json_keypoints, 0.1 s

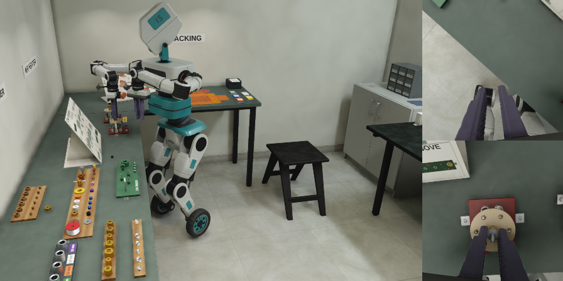R 333 -182 104, 0 0 -100, -71 -71 0, 18. L 361 125 182, 0 0 -100, 29 -96 0, 20. Base. Camera 1531 1794 899, -67 -63 -39, -69 72 1
{"right": {"points": [332.7, -182.3, 223.6, 346.0, -169.0, 103.6, 319.3, -195.8, 103.6]}, "left": {"points": [360.9, 124.8, 301.9, 366.9, 105.6, 181.9, 355.2, 143.7, 181.8]}, "base": [0.0, 0.0, 0.000]}

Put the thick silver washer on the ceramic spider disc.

{"right": {"points": [332.7, -182.3, 223.6, 351.3, -163.7, 103.6, 314.0, -201.1, 103.7]}, "left": {"points": [360.9, 124.8, 301.9, 367.0, 105.6, 182.0, 355.3, 143.7, 181.9]}}
